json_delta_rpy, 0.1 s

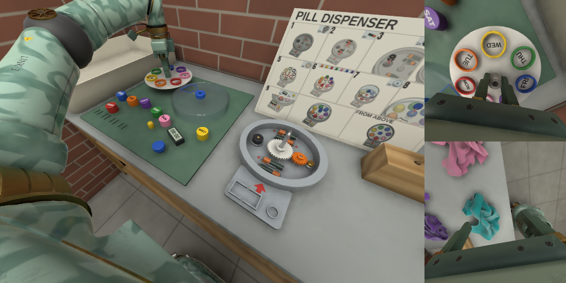R 360 -523 218, 0 0 -100, -100 -1 0, 110. L 644 509 66, 0 -1 -100, 77 64 0, 25. Base. Head 32 50. Camera 238 41 330, 54 34 -77, 53 -85 0

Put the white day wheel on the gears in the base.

{"left": {"position": {"x": -4.6, "y": -20.0, "z": 11.3}, "rotation": {"roll": 0.0, "pitch": -0.1, "yaw": -3.0}, "grip": 0.00}}
